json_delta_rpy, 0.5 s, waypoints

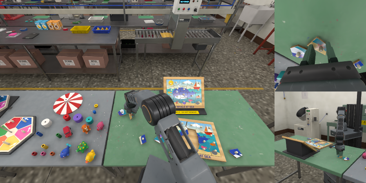R 429 413 32, 0 0 -100, -2 -100 0, 34. Base. Camera 14 197 775, 63 26 -74, 38 -92 0

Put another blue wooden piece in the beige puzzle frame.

{"arm": {"position": {"x": 0.4, "y": -0.7, "z": -7.6}, "grip": 0.20}}
